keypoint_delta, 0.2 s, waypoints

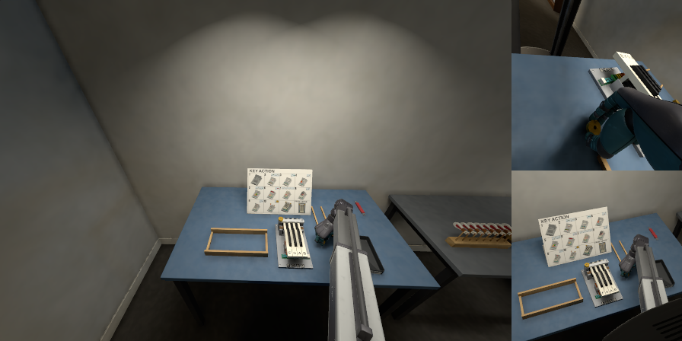R 370 850 565, 7 100 3, -89 7 -45, 19, tips 16 29 122, 23 62 123, 6 64 123, -8 29 64, -17 30 56. Base. Camera 872, 0 56 83, 100 0 0

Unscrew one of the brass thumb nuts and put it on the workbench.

R500504500486501494513499508t502515495i499492498m500492497r499501499l501500501 B500500500
